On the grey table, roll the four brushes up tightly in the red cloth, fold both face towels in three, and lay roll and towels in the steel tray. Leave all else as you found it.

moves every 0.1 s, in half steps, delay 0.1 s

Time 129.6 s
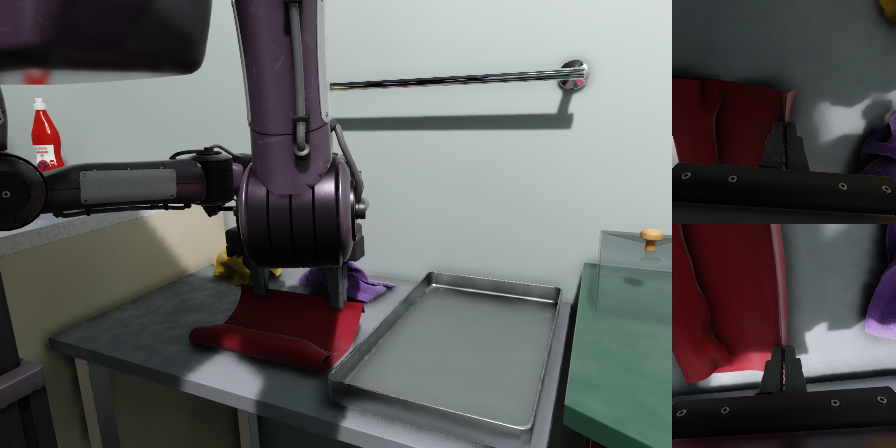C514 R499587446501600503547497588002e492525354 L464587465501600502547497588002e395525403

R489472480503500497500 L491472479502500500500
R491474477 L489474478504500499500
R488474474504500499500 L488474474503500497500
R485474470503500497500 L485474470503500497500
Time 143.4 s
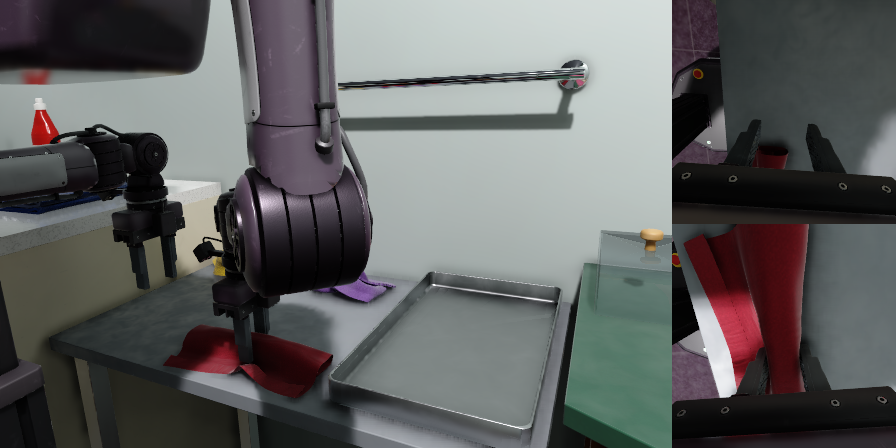C514 R466597426500600500545500589032e494525341 L422576453500600500547500588050e379521374

hold
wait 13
R502502498498500500500
hold
hold
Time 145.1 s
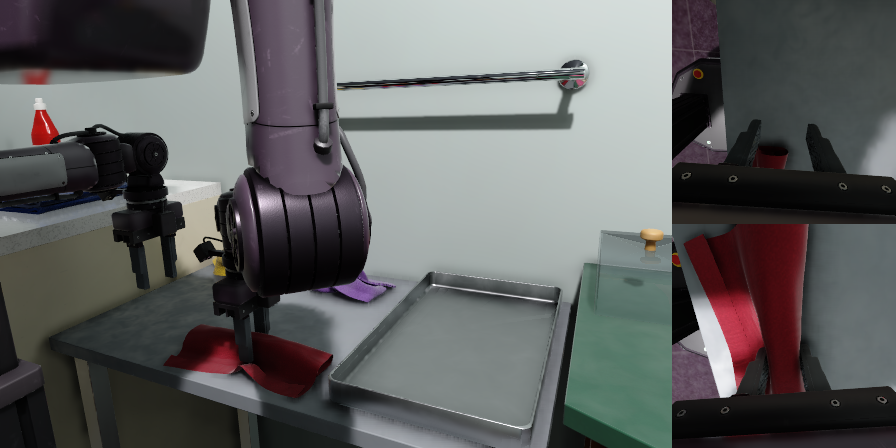C514 R467597426500600500545500589032e494525341 L422576453500600500547500588050e379521374

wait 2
R500500498
R500498498
R500494498
R500492500
R500490500
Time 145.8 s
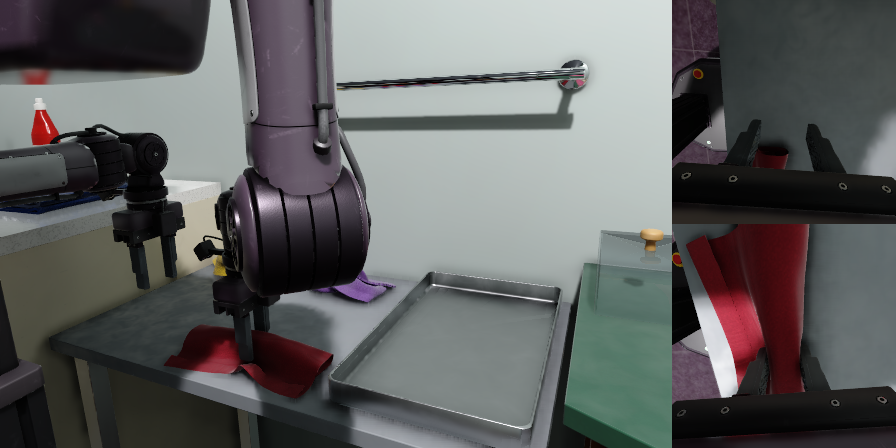C514 R466596426500600499545501589031e493525341 L422576453500600500547500588050e379521374

R500488500502500502497
R502488500
R502486500500500500500
R503482503
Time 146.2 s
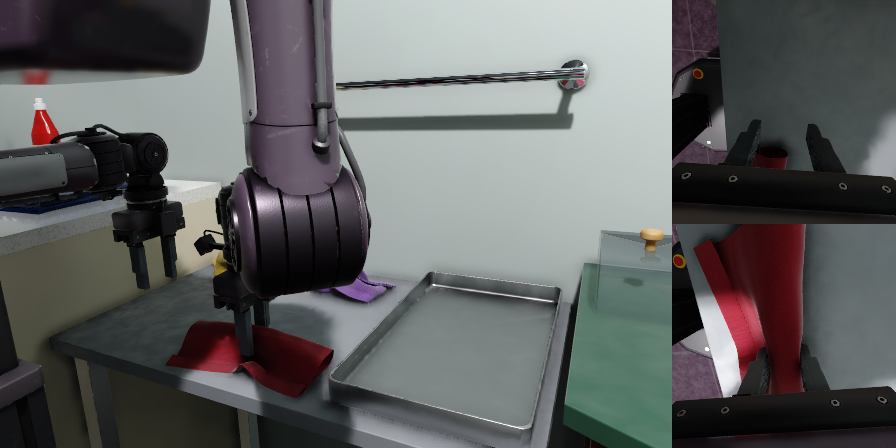C514 R467594426499600500545500589031e493525341 L422576453500600500547500588050e379521374

R501480504500500500497
R503480503
R503478505500500500497
R504474507
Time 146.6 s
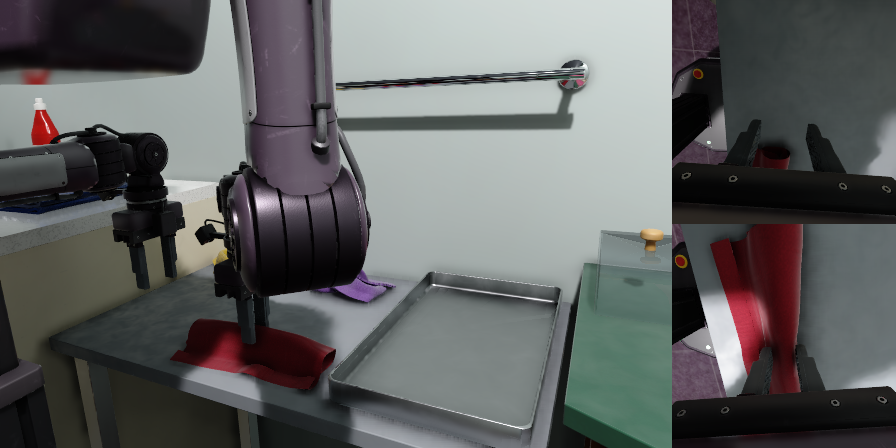C514 R467590427500600500545500589025e493525341 L422576453500600500547500588050e379521374

R504472507
R504472507
R503482503
hold
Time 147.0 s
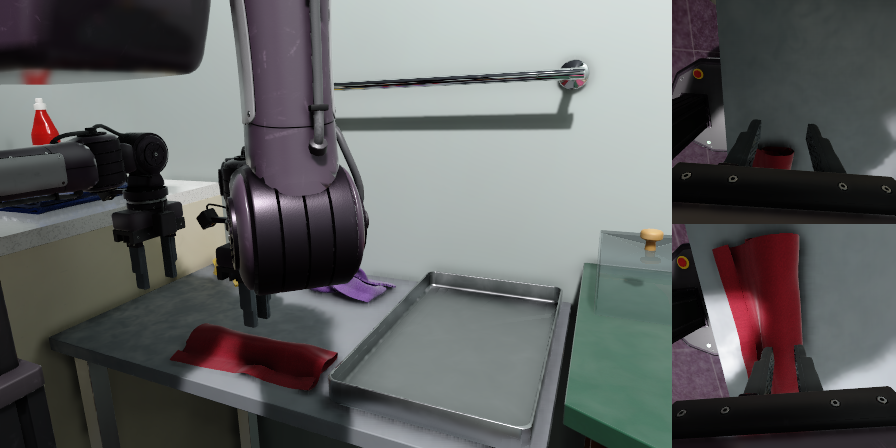C514 R468584429500600500545500589022e493525342 L422576453500600500547500588050e379521374

hold
R507498484500500500497 L522500471500500500497
R514500468 L545502443
R516500462500502500500 L551504434
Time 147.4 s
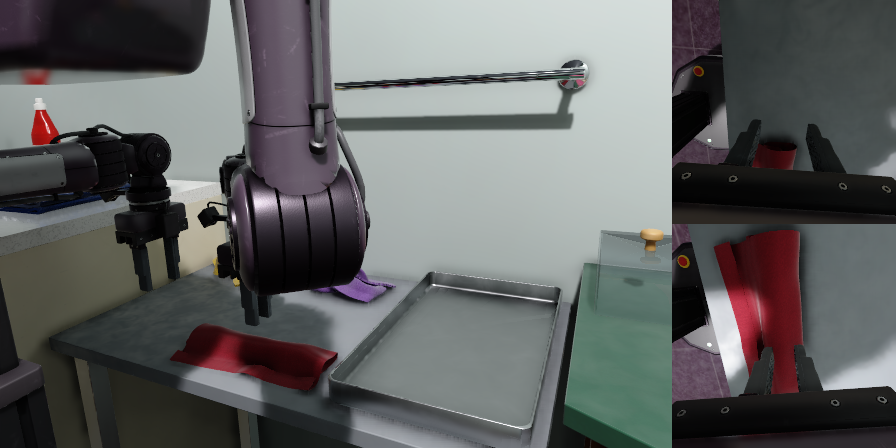C514 R469584427500600500545500589022e493525341 L425576449500600499547501588050e377520374

R517500464 L547506436
R514500468500502500497 L544510441500500500497
R512500473 L542512448
R511500475500500500497 L539512455500500498497
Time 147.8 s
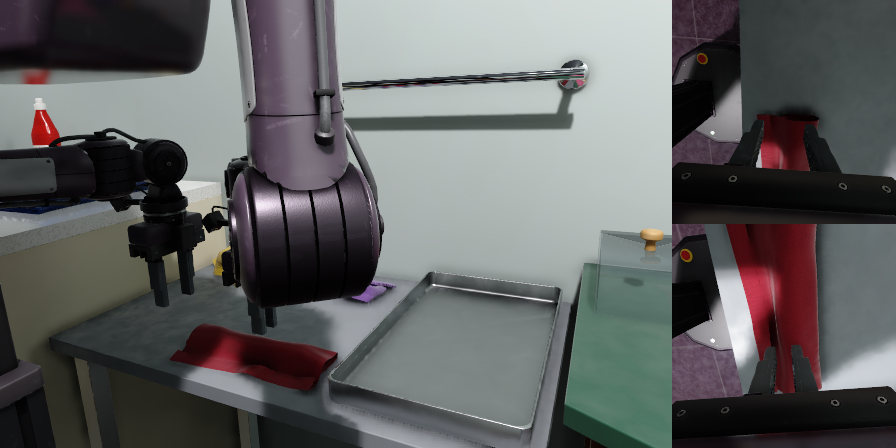C514 R472584420499600500546500589016e495524333 L436578436499600500547500588044e367519377

R509502476 L534512460
R505500478500502498497 L529514465500500500497
R504502481 L527516472500500500500
R502506483500500500497 L524520476500500498497
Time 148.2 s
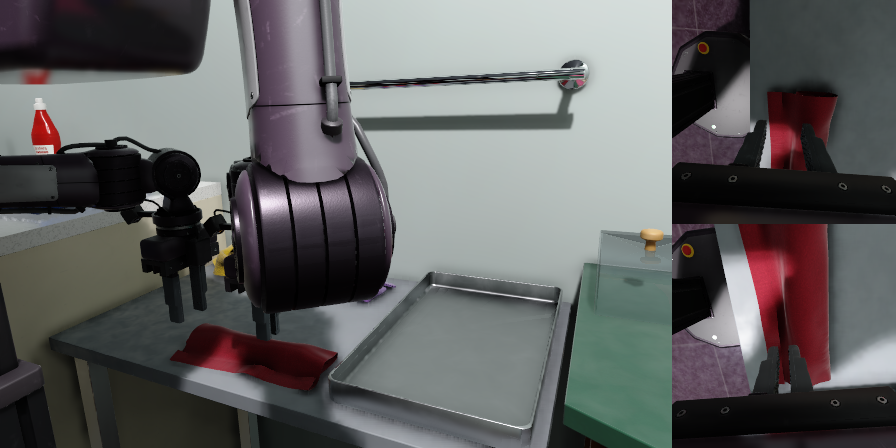C514 R474584415500600500547500588010e496523329 L443581428499600500547500588038e365519383

R502512483 L520524479
R500520484502500500497 L518528482500500500497
R501526485 L517532484
R500526490 L512532489500500500497
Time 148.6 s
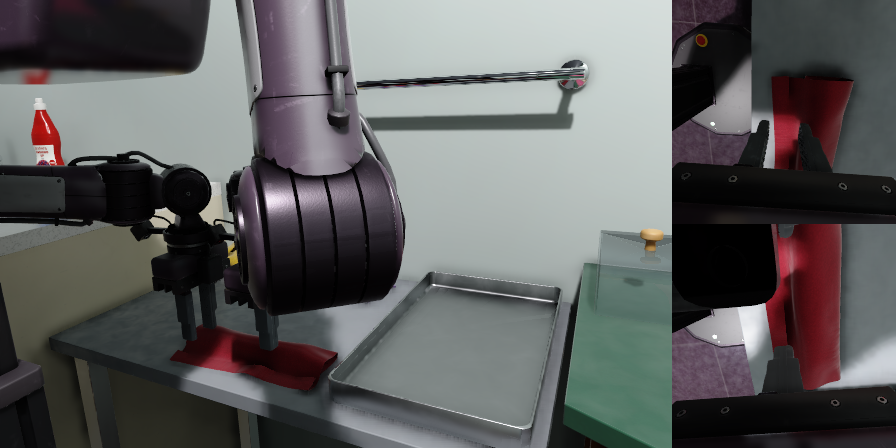C514 R474587412500600500547500588000e498522325 L447586424500600500547500588032e366520386

R499524494 L508528492
R499522496 L503524495500500498497
R500518498 L500522498
R498516498 L500518498500500500497
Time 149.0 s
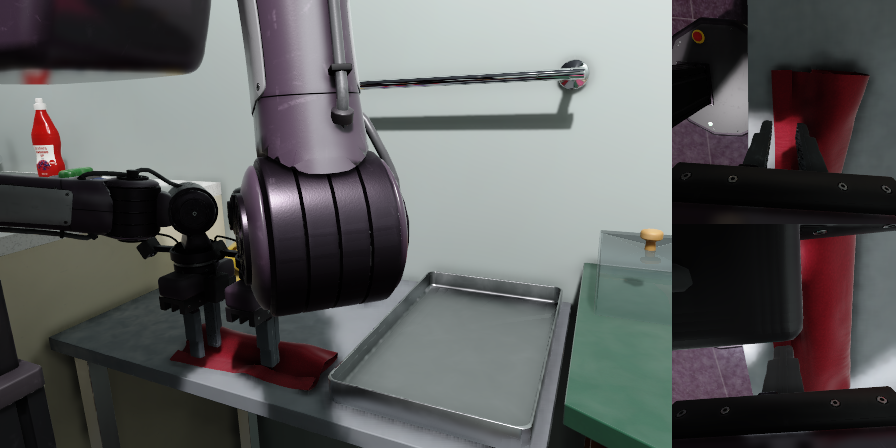C514 R475593411500600500547500588000e498522325 L449593423500600500547500589026e367521388

R498516500 L500516498
R500516500 L500514500502500500497
R500514498 L500512500
R500508498 L500506498500500500497
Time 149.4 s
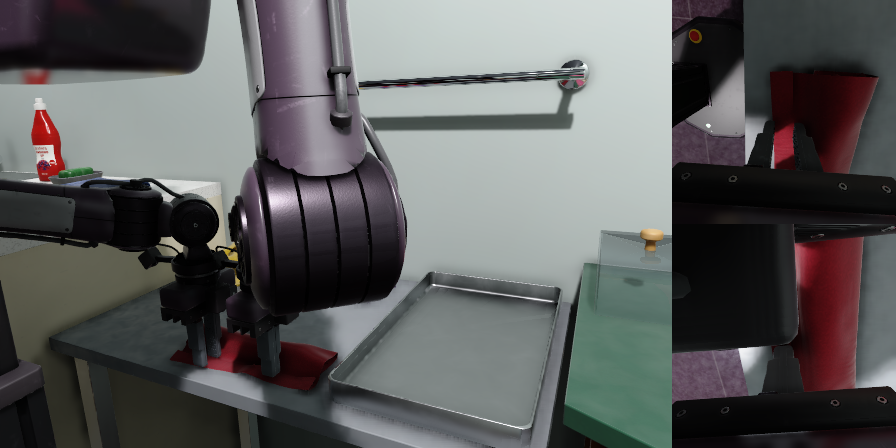C514 R475597411500600500547500588000e498522326 L449597423500600500547500588020e368521388

L500502498
L498500498500500500497
hold
L500500498500500500497
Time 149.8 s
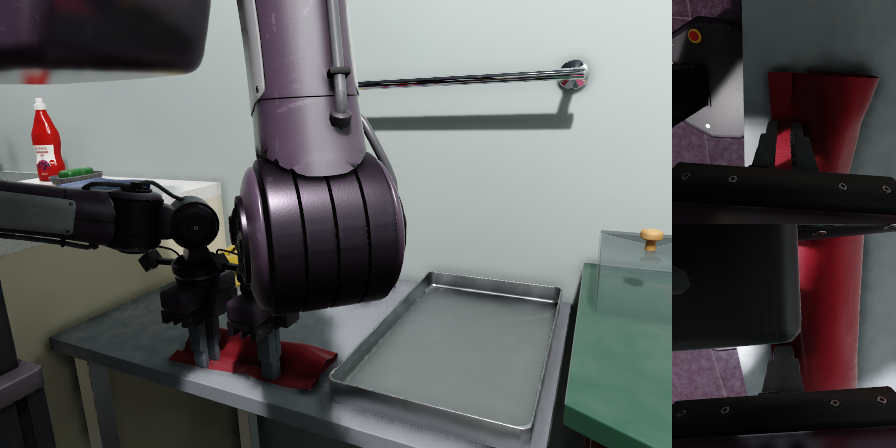C514 R475598411500600500547500588000e498522326 L449597423500600500547500588014e368521388

hold
L500498498500500500497
hold
R498500498498500500500 L498500498500500500497
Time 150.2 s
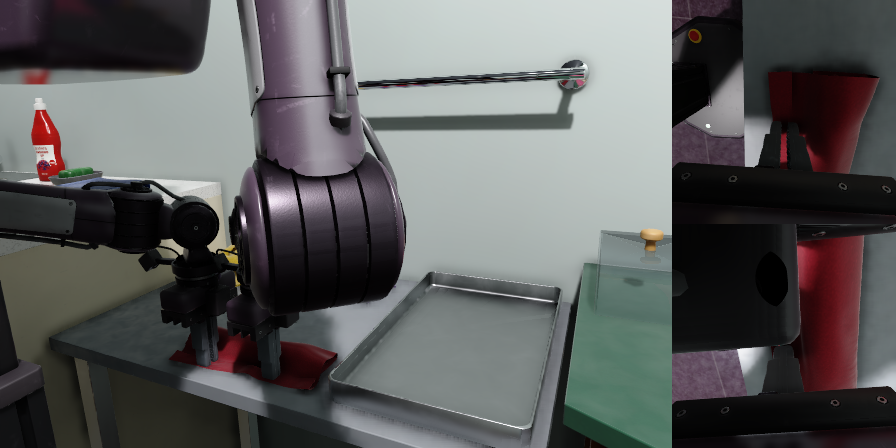C514 R475598411500600500547500588000e498522326 L449597423500600500547500588006e368521388

hold
hold
L500500498500502500500
R499500496
